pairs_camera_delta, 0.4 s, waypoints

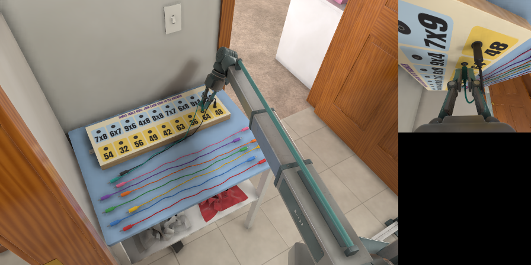R 24 -124 1333, -40 84 36, 75 53 -40, 11. Base. Camera 1030, 2 -63 -78

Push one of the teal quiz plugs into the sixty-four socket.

position x=+0 y=+12 z=+15 rotation rx=+0.0 ry=+0.2 rz=-0.1 grip=-11 | base forward=+0 left=+0 turn_left=+0.0
